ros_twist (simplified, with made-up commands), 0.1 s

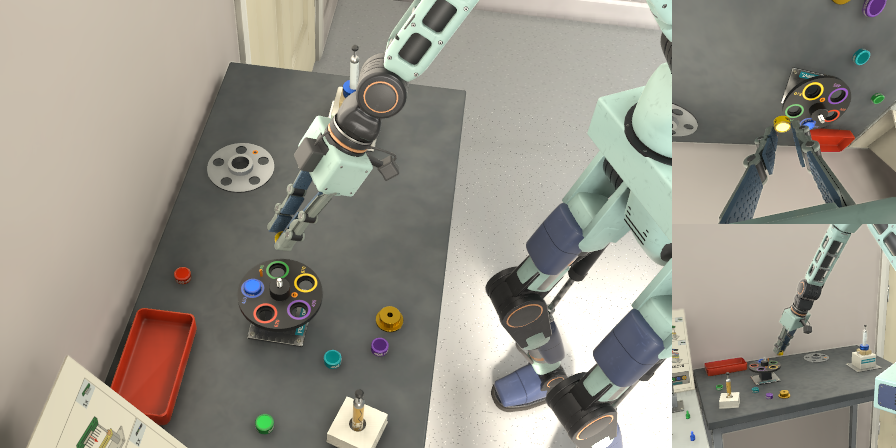R 611 -91 123, 51 -1 -86, 1 100 0, 24. Camera 817 684 1105, -22 -60 -77, -94 34 1

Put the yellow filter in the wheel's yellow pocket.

twist: {linear: {x: -0.038, y: 0.140, z: -0.003}, angular: {x: 0.00, y: 0.03, z: 0.22}}
gripper: {position: 0.019}
